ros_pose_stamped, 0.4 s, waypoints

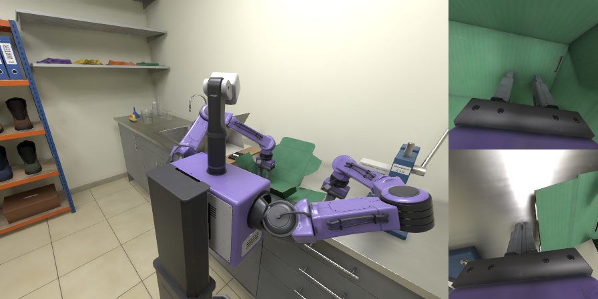R 488 -266 16, 0 13 -99, 0 99 13, 3. L 492 72 15, 0 0 -100, 0 100 0, 40. Base. Camera -376 -427 579, 68 63 -37, 68 -73 2
right_pose: {position: {x: 0.4879, y: -0.2656, z: 0.0164}, orientation: {x: 0.000, y: -0.998, z: -0.067, w: 0.001}}
right_gripper: {position: 0.0033}
left_pose: {position: {x: 0.4918, y: 0.0724, z: 0.0149}, orientation: {x: 0.002, y: 1.000, z: 0.000, w: 0.001}}
left_gripper: {position: 0.0401}
base: {forward: 0.0000, left: 0.0000, turn_left: 0.000}

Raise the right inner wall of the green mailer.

right_pose: {position: {x: 0.4901, y: -0.2541, z: 0.0271}, orientation: {x: 0.000, y: -0.994, z: -0.108, w: -0.002}}
right_gripper: {position: 0.0067}
left_pose: {position: {x: 0.4920, y: 0.0724, z: 0.0109}, orientation: {x: 0.003, y: 1.000, z: -0.001, w: 0.000}}
left_gripper: {position: 0.0405}
